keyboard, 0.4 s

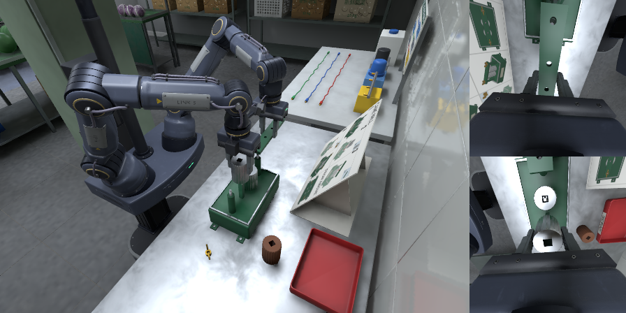R -13 499 529, 0 100 0, 86 0 -50, 53. L 91 512 711, 0 100 0, -87 0 50, 36. Base. Camera 710, -4 66 75, 100 6 0

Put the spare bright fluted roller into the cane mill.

R> f25 x10 L> x10
